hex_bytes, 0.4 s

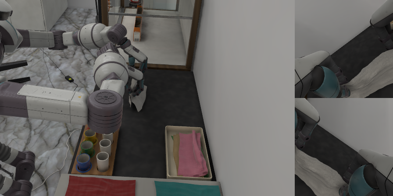R -29 828 1202, 1 100 0, 100 -1 1, 0, tips 19 46 153, 25 64 154, 6 62 154. L -13 828 1380, 2 100 -1, -99 2 14, 0, tips 23 -47 155, 31 -64 155, 6 -60 154. Base. Camera 927, 3 58 81, 100 -5 0

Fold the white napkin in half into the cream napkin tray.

6569A461E7718057F2FFF80080080080080080080080080096D62F61B8967EB7DBFFF800800800800800800800800800800800800
